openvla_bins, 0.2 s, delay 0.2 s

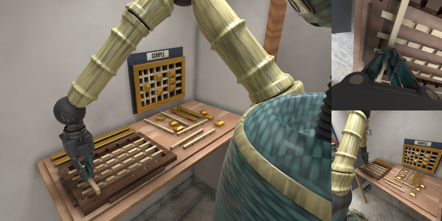R -274 211 679, 4 91 40, 75 -29 59, 11. Camera 533, -3 -91 -41

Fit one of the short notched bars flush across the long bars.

128 129 129 128 128 128 0
